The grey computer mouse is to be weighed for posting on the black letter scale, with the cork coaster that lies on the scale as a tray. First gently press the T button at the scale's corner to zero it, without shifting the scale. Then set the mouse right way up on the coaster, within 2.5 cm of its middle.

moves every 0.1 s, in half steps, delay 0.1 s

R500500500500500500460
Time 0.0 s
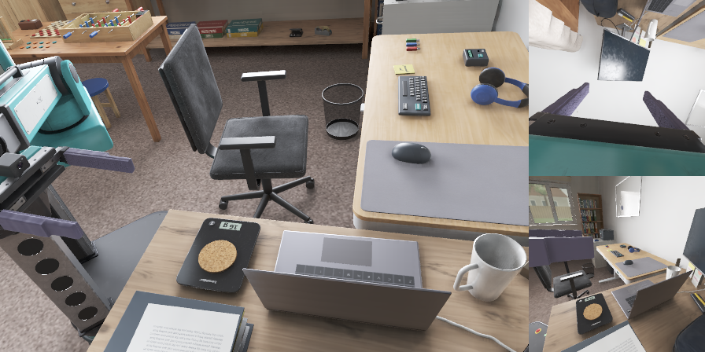C541 R432589348597507476524503597128e357588388

R501506504499500504460
R503514511496500507460
R507526521492500512500
R509540527486500519460
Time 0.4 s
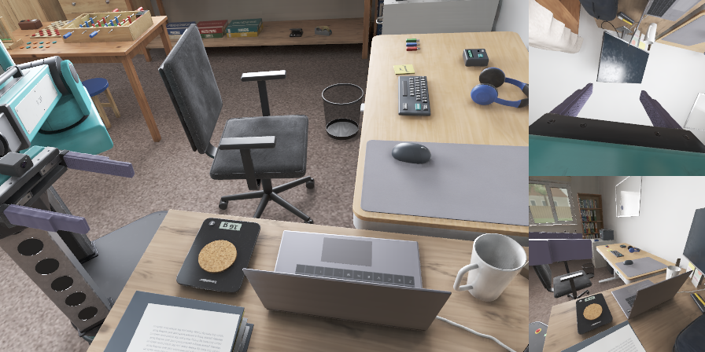C541 R432591349597510476524506597101e358588389

R513548528484500527460
R517554528483500531460
R520558526481500532460
R518558524480498534468
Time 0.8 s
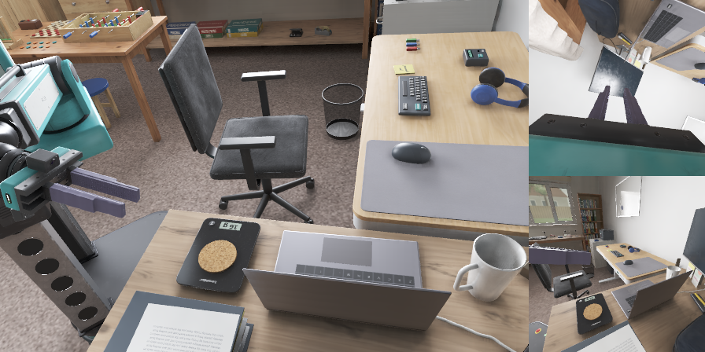C541 R435602355593525473521523595022e361588396

R519554522482496534500
R521552520482494534500
R521554520482494534500
R521552520485494533500
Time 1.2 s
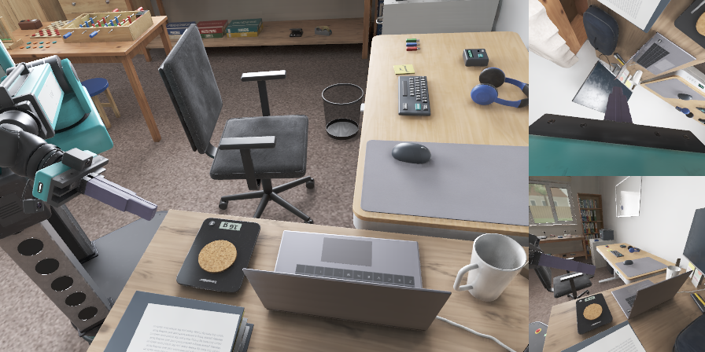C541 R440613360586543471510540591000e368588401

R522550525485494533500
R522550527484492535500
R521550531484490535500
R520550533487490534500
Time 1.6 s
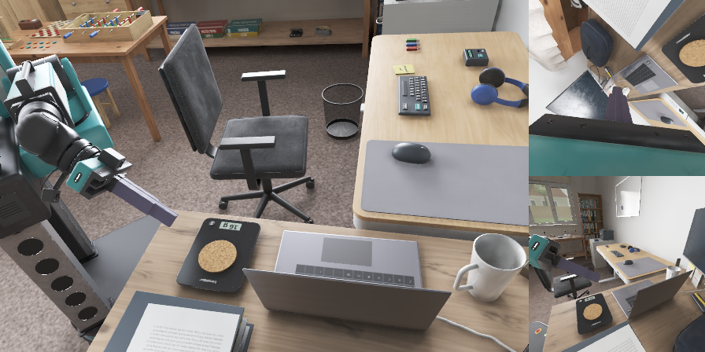C541 R444624365574559469494552585000e378588407

R521548537487490534500
R520548541487488534500
R517548544488488534500
R512546545488488534500
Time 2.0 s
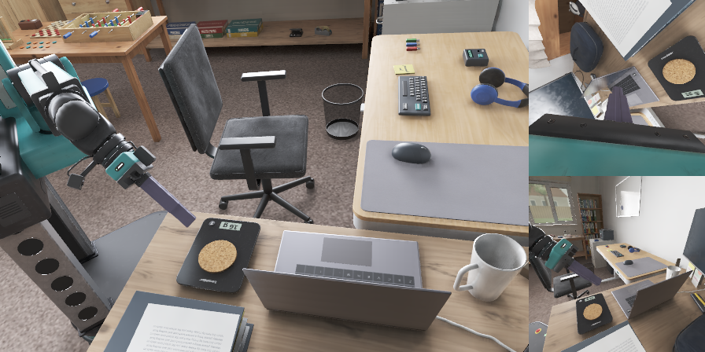C541 R448635373561573467474557578000e389588414

R511546549490486535500
R510546553490486535500
R507546558490486535500
R502548561493486533500
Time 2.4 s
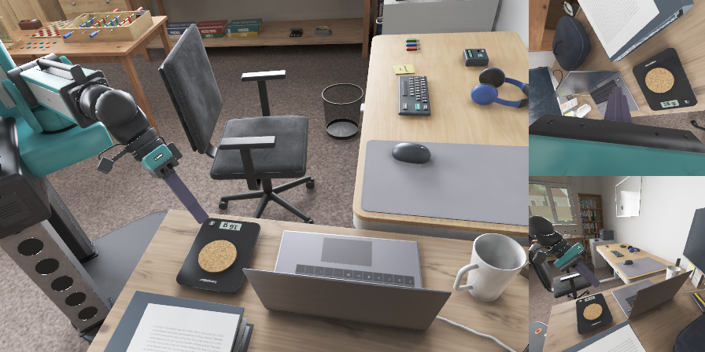C541 R450645384544583466452554569000e400590423

R497548562495484534500
R496546561495484534500
R493548564495484534500
R486550565497484534500
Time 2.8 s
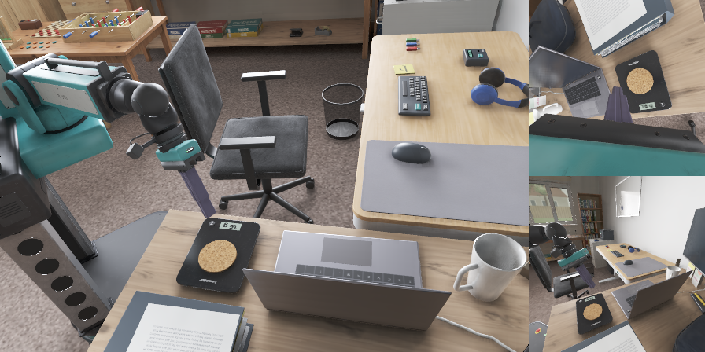C541 R450655397526590465433543560000e410594434

R482552564499484535500
R480554563499484535500
R477556560499484535500
R474560557501484534500
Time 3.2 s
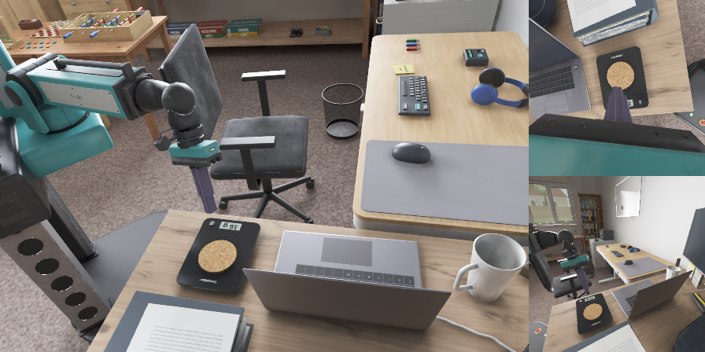C541 R446665409509593465419528551000e418601446

R473564551503484534500
R474564543504484532500
R476562533504488524500
R481558524503494513500
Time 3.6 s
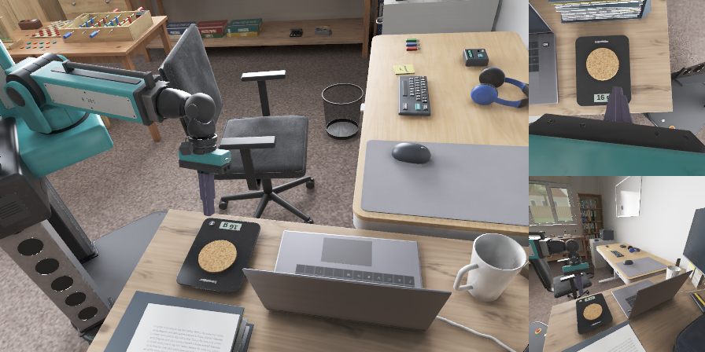C541 R440680421489593465408504539000e424612454

R488548513
R492534506
R496518501
hold
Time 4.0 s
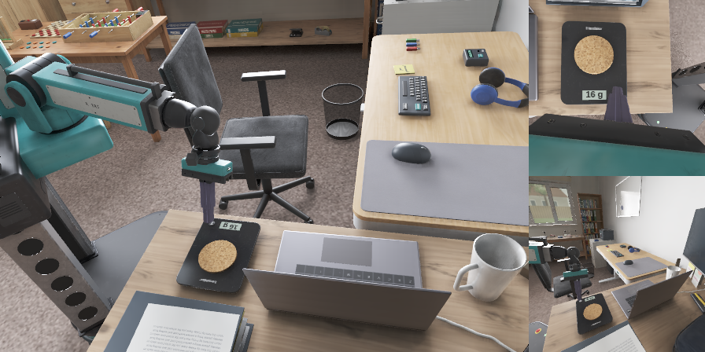C541 R437690423486593465408500538000e424621457

hold
R502500501
R500502500
R500508500
R501510498
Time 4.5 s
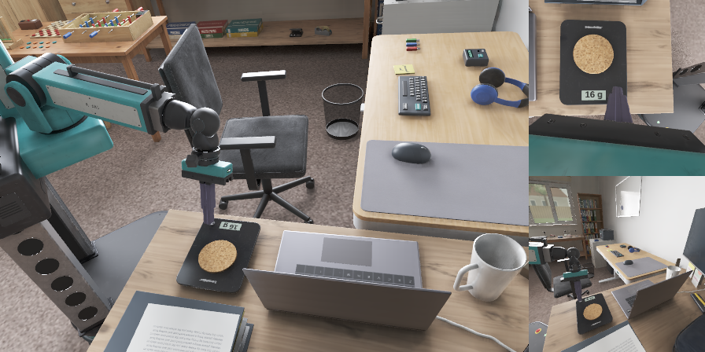C541 R437690423486593465408500538000e424622457

R501510496
R499508498
R498508499
R500506500
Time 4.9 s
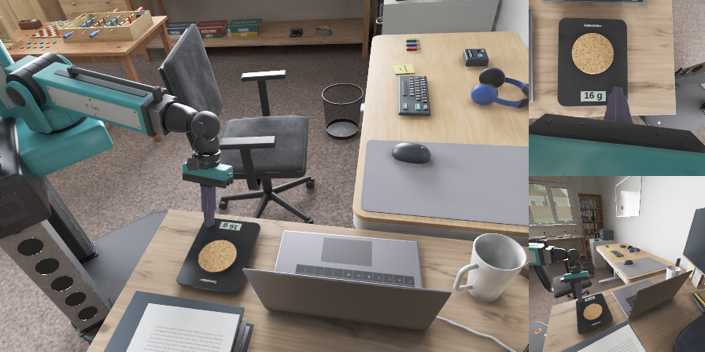C541 R437693423486593465408500538000e424624456

R500506500
R500506500
R500508500
R500500500
hold
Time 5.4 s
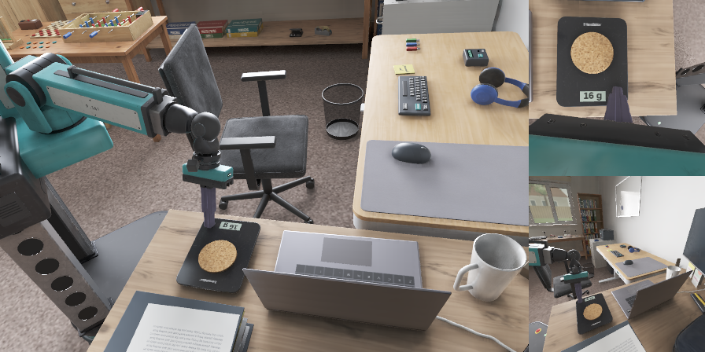C541 R437693423486593465408500538000e424624456

hold
hold
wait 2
R504486501
R511470505499498502500
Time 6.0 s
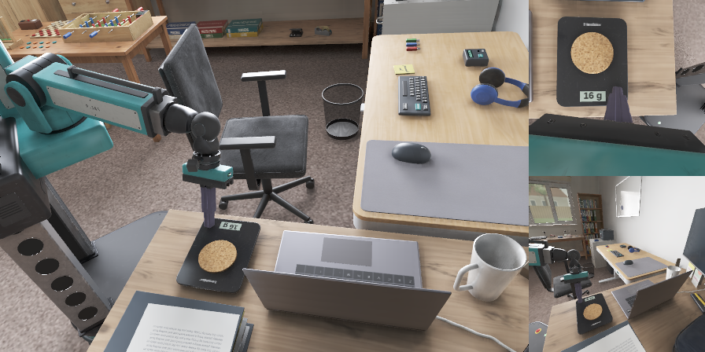C541 R437693423486593465408500538000e424624456

R530454512495490503500
R551444518493480502500
R575448527491474504500
R592460534489470503540
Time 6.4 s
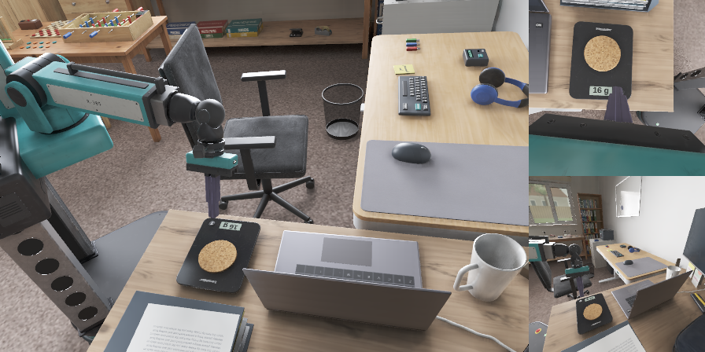C541 R441686424487592463406500533000e428618460

R603472539487468503540
R605482540487466501540
R607492540487466501540
R607496542487464501540
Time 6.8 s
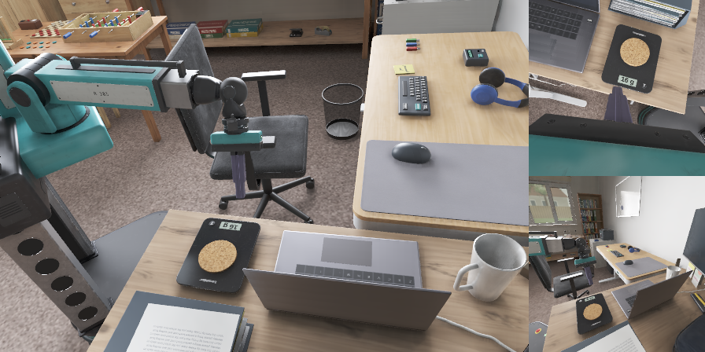C541 R464677433496588452400500508001e442615472

R609496543488464499540
R607496542488462497540
R607496542489462495537
R607496542491462495500
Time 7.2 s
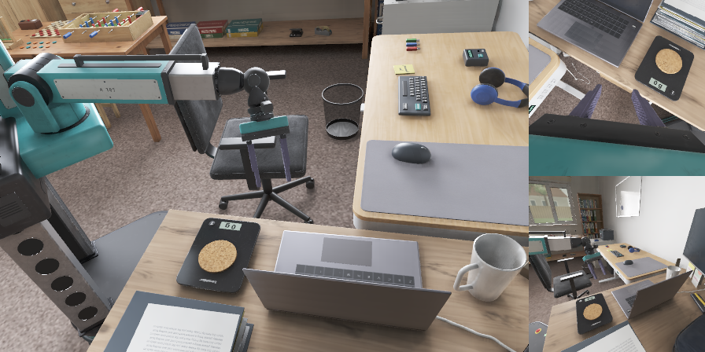C541 R487677443510583445402499482081e455617484

R608496544491462495500
R608496544491462495500
R610496545493462496500
R609496547493462494500
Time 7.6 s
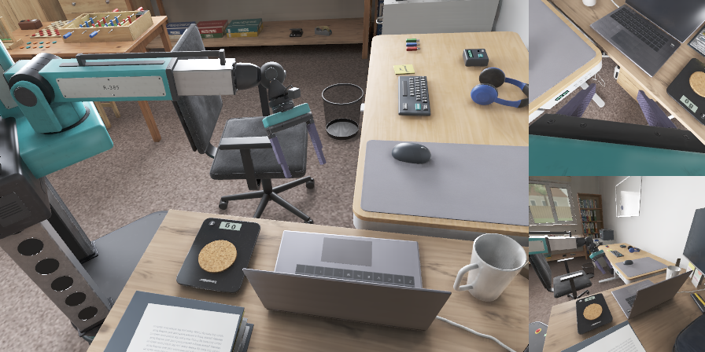C541 R510676452527578444411499455098e466619492

R609496547493464494500
R608496546495464495500
R607498548497464495500
R607498548497464495500
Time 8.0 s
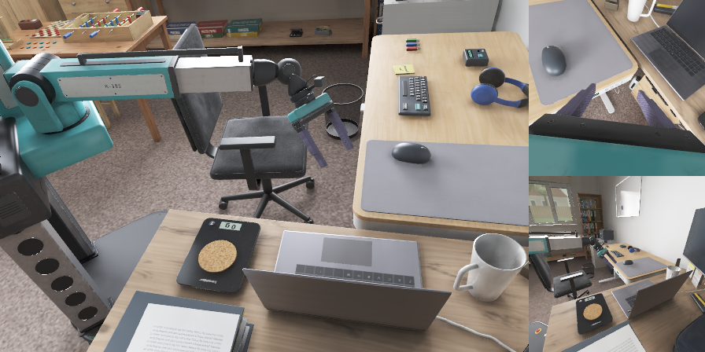C541 R533675463544575450426499433098e477621498

R609500549497464495500
R608502546499466496500
R603506541501470496500
R598510536501472498500
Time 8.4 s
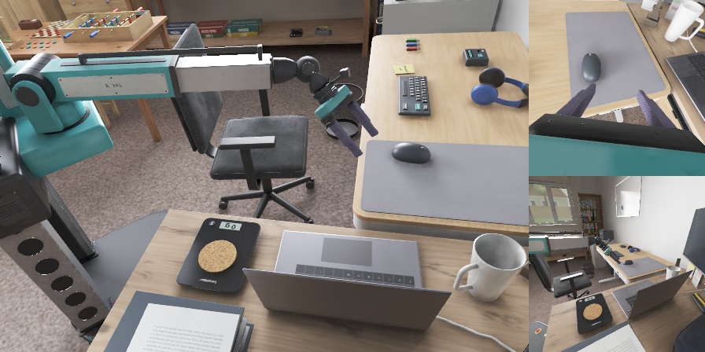C541 R556675473557572462445499416098e491622500

R584514527501480498500
R566514518501488498500
R544512512
R528508506
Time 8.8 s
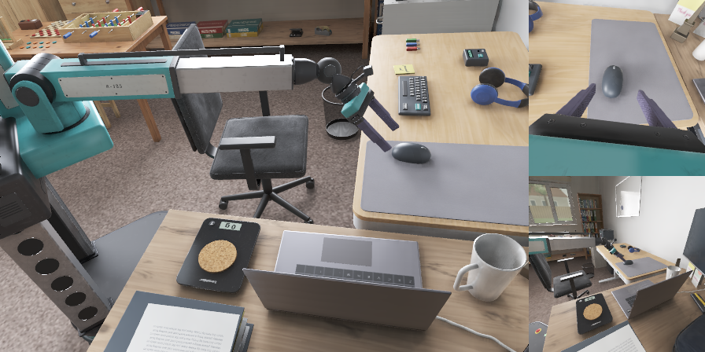C541 R574678480563572471458500409098e505625500

R512504501
hold
R500500500
hold
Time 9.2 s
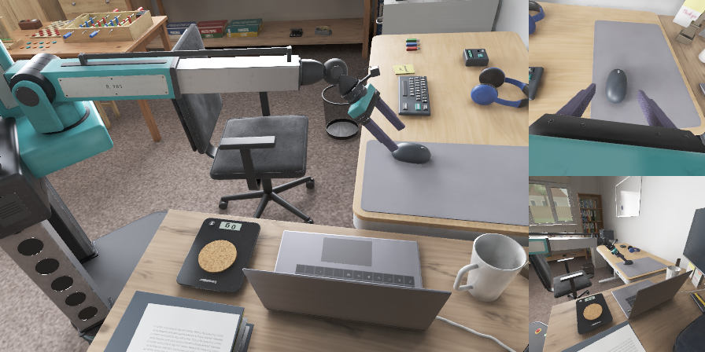C541 R578679481564572471459500409098e508626500

R502502499
R510508494
R517518490
R529532485
R538540482
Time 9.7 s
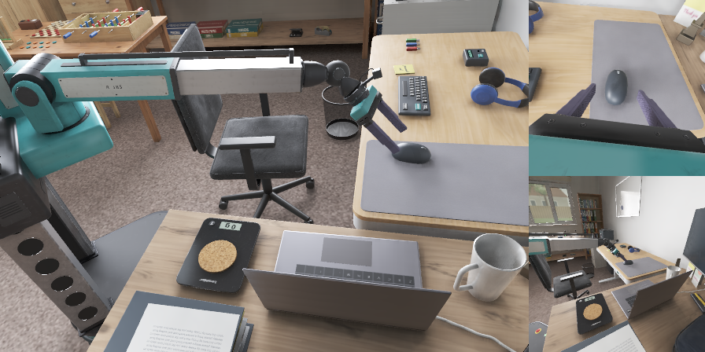C541 R579680480564572471459500409098e510628499

R538540482
R531534486
R519520491
R510512494500500500462
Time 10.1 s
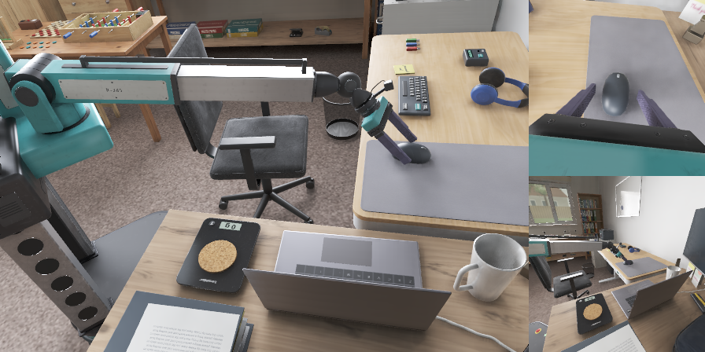C541 R587689476564572471459500409098e518635496

R505506497
R502504499
hold
hold
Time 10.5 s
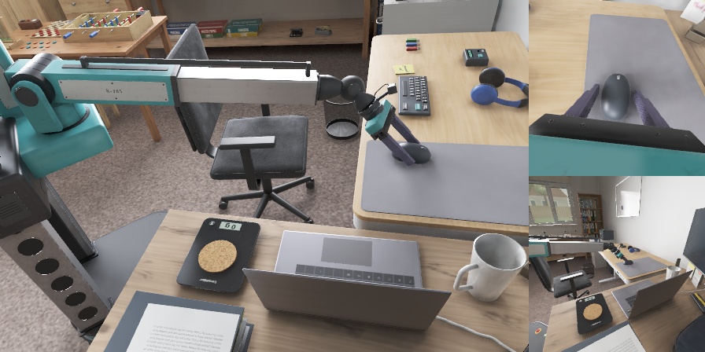C541 R589691475564572471459500409071e520637496

hold
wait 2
R500488500500500500490
R496474499
R487454494
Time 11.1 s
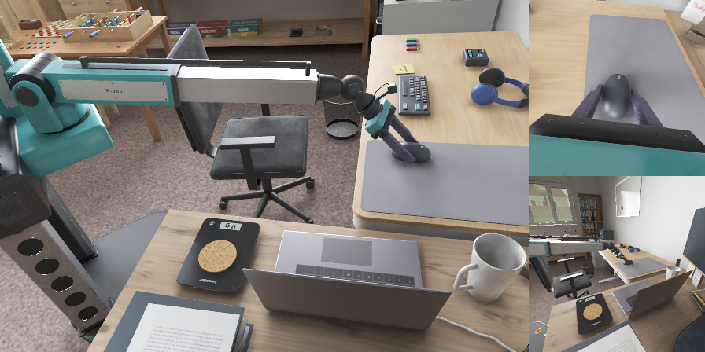C541 R589689475564572471459500409067e520636496

R475444487
R450446472500496500500
R426456459500490500500
R411470453500488500500
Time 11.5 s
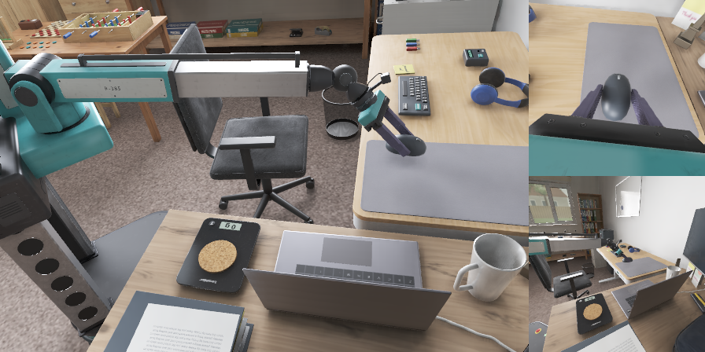C541 R581679471564572473461500408067e513627492

R406482449500488500500
R404492449500488500500
R403498446500488500500
R402500448500488500500
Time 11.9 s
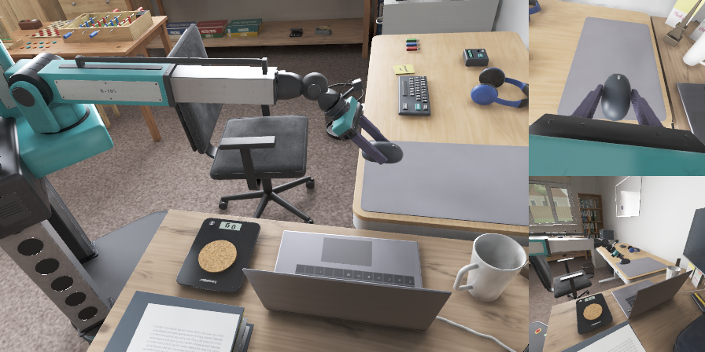C541 R561675460567571479470500405067e492623479

R404500449499488502500
R404500449499488502500
R402500448500486500500
R402500448500486500500
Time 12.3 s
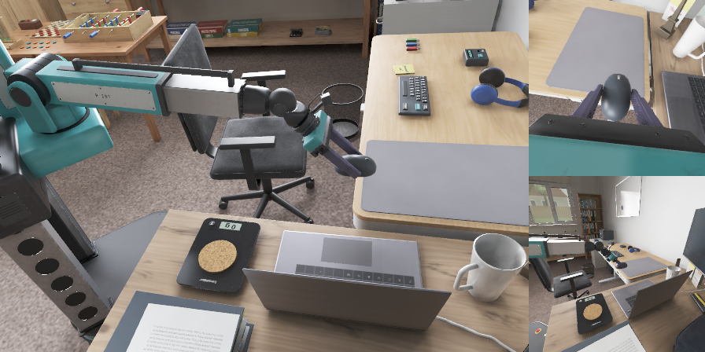C541 R540675448568572485479500402067e471623466

R403500446500486500500
R403500446499486502500
R402500448499486502500
R402500448499488502500
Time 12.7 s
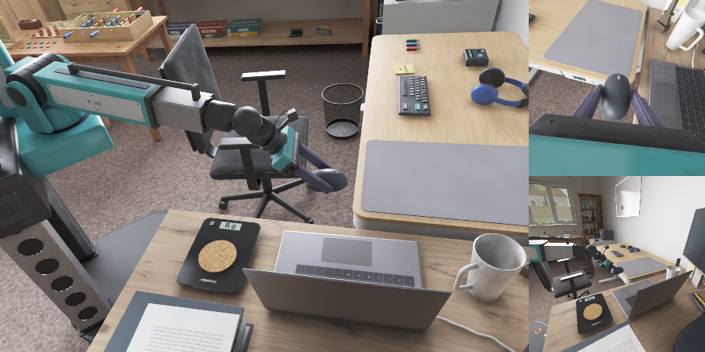C541 R519675437569572493490500401067e450623452

R402500448500488500500
R402500448500486500500
R402500448500486500500
R404500449499486502500
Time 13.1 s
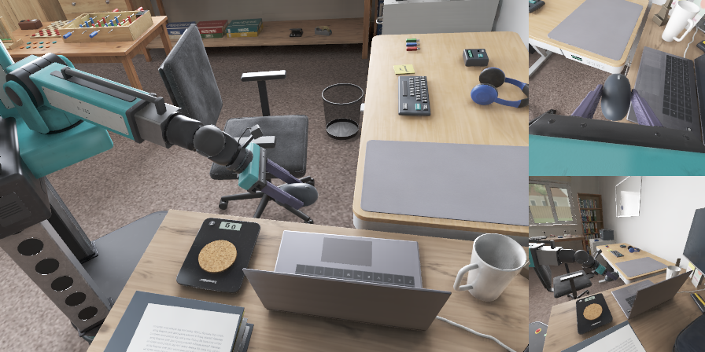C541 R498675425570571500500500400067e430622439

R402500448498488501500
R402500448500488500500
R402502448500488500500
R403506446499488502500
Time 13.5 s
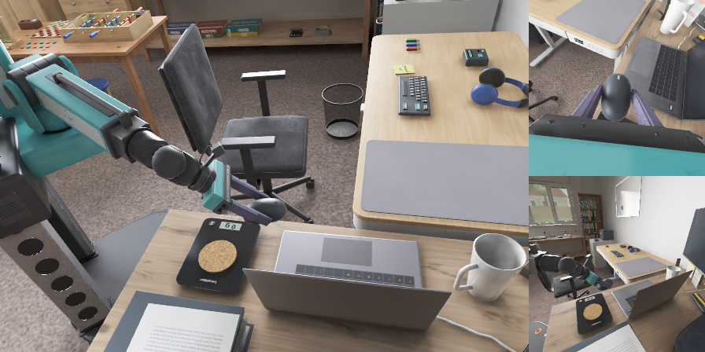C541 R477675414570571507509500400067e412622427

R404510449499488502500
R408516450500488500500
R415524454500490500500
R432534462
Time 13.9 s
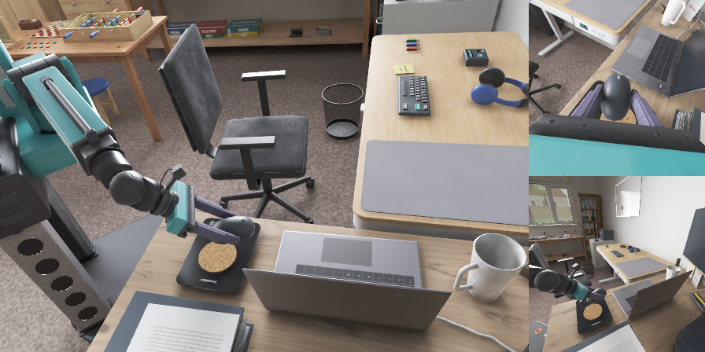C541 R459677404569571512517500402067e395624414

R449538473
R471534484499500502500
R486526492
R495514496
